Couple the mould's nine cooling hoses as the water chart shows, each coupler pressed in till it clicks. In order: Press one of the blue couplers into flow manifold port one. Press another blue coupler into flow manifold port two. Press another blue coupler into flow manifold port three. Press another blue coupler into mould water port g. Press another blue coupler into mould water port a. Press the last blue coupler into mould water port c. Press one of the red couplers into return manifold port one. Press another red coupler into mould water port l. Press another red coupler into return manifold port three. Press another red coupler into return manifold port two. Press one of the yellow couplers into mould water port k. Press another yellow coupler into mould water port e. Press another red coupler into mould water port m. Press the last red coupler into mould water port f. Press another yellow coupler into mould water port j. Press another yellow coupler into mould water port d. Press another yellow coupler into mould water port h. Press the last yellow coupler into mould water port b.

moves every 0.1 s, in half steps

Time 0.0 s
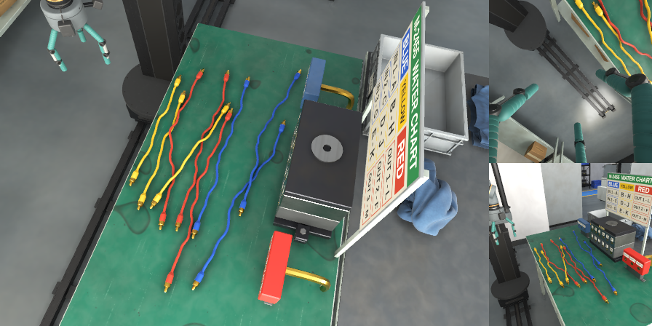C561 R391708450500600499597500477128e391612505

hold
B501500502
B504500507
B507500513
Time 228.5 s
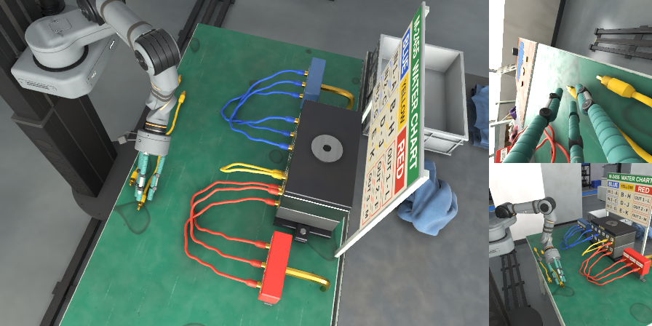C561 R437762362482557420422541547033e457662413

R502512499
R500508500
hold
R500510500503500501490
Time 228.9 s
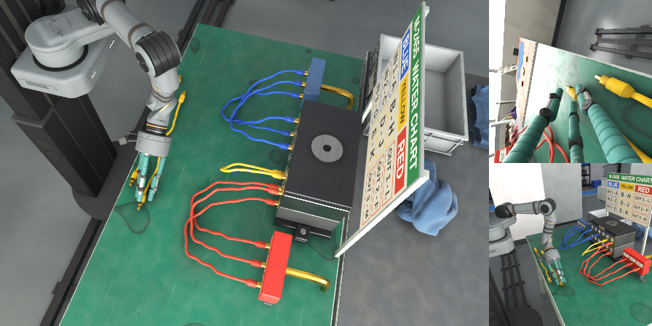C561 R437763362482556419422542546033e458664413

R500510500503500501490
R500510500502500499490
R499508498502500499482
hold
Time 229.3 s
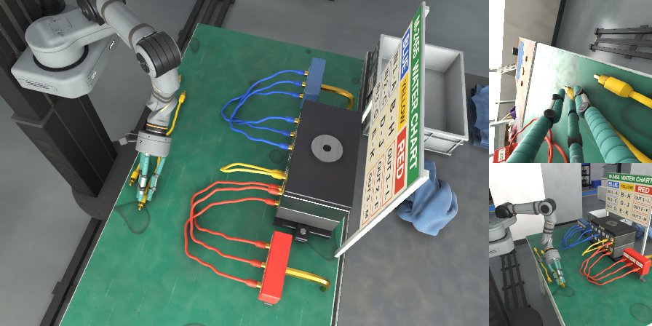C561 R437763362482557420422541546022e458664413

hold
hold
hold
hold
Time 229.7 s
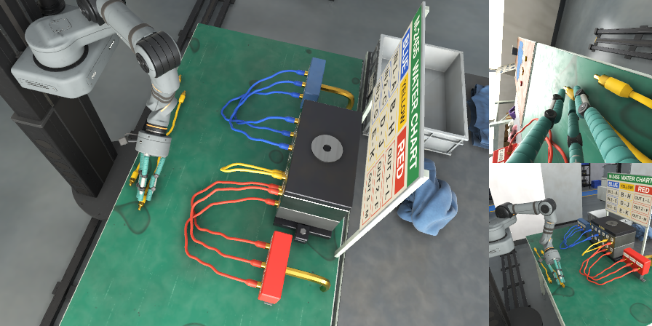C561 R437763362482557420422541547021e458664413

hold
hold
hold
R499496498
R502486499
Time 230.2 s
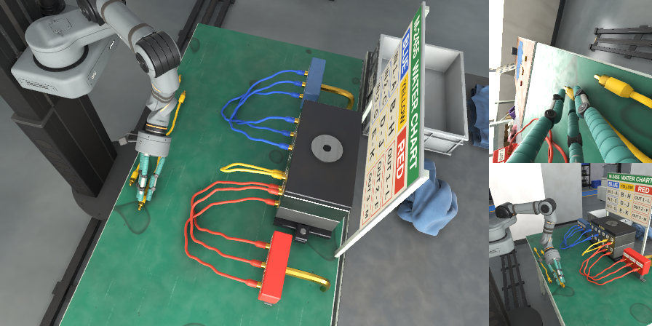C561 R437763362482557420422541547021e458663413

R511466503500496500500
R524450508500488500500
R540438515500478500500
R557436519500472500500
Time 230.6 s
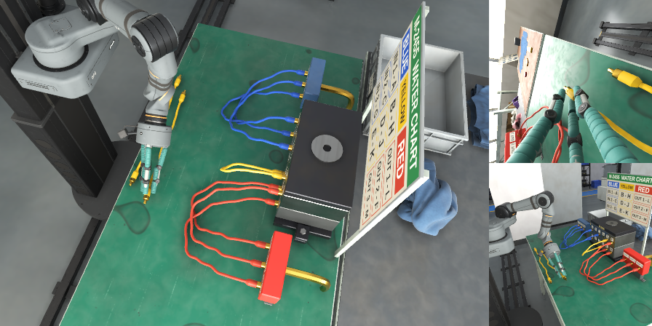C561 R444752364492558419417541538021e457653416

R568440521500466500500e488442541
R573444523498462501500e485444540
R574448524499462498500e475448539
R577452525499460498500e466450543
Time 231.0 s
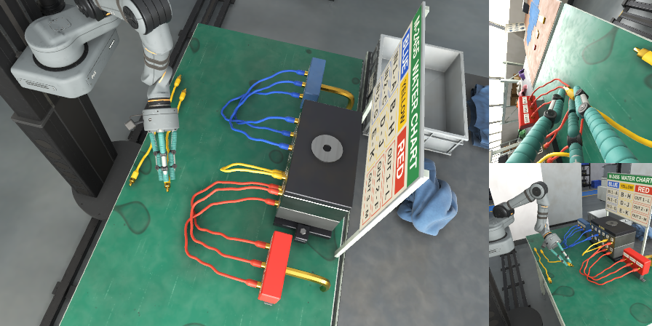C561 R460740369514557419410541513021e454640424

R575454526500460500500
R574452524500462500500
R576452523502462499500
R576454523502460499500
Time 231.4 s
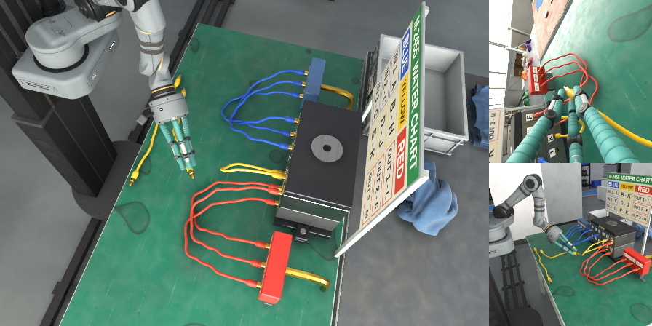C561 R476730375536558427410541487021e449630430

R574454524500460500500
R574458524499460498500
R576466523499460498500
R576476523502460499500
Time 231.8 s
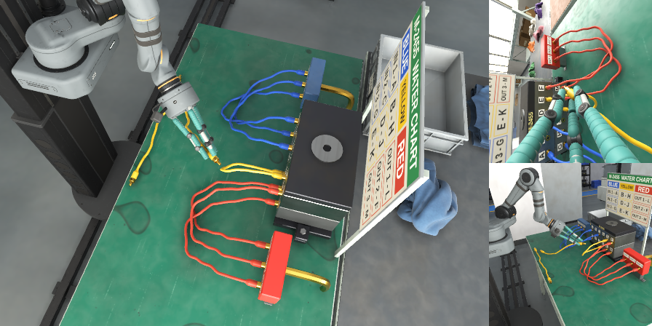C561 R492721381556557440417541462021e445621431

R574486524502460499500
R576494523502460499500
R577500525502460499500
R577504525500460500500
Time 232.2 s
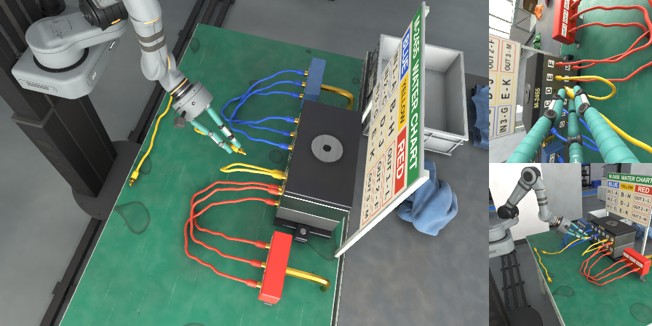C561 R508720386571558459432541440021e447620427

R574510524500460500500
R570520522502464499500
R560536517502470499500
R550548511501476497500e507566496
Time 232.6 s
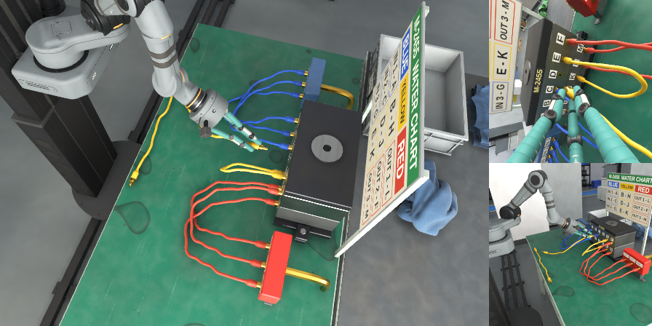C561 R522726391578558477448541425021e453625420

R536560505501486497500e503574505
R518566503500496500500
R516568499500500500500
R519570497
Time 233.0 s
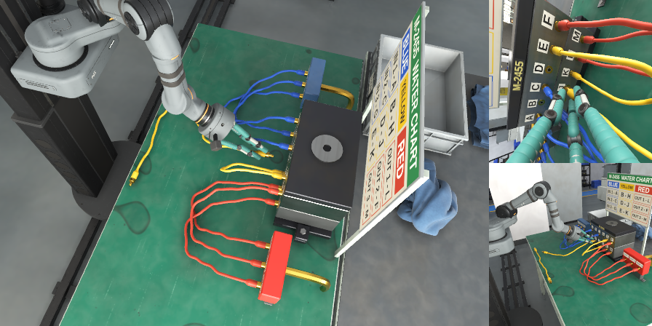C561 R527740391580557482453541422020e456640419

R523558507
R526544515
R527532521
R530526521
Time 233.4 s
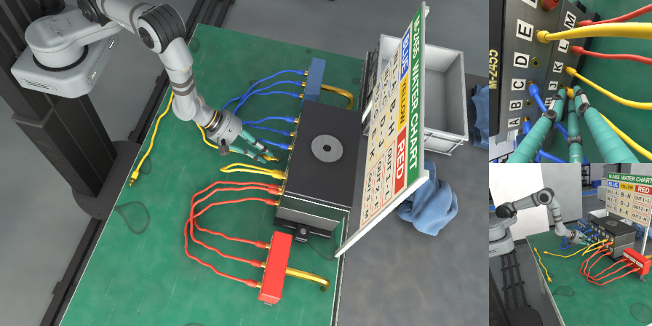C561 R533748395580557481453541422020e461649419

R522516517
R514508510
R506504506
hold
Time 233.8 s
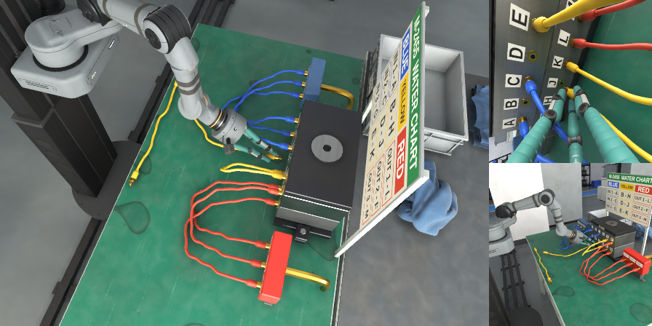C561 R536750397580557481452541423020e464652422

hold
hold
hold
hold
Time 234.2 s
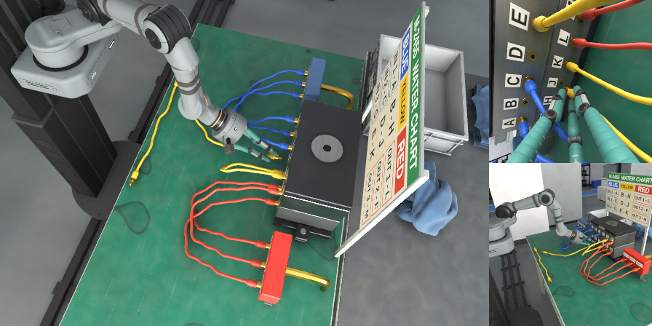C561 R536750397580557481452541422020e464652422

hold
hold
R503500498
R510500496500502500500
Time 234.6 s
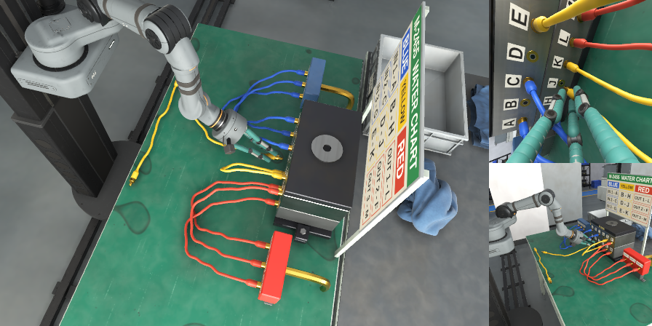C561 R536750396580557481452541423020e464652422

R516500495
R520500494499502503500
R518500496
R515498498
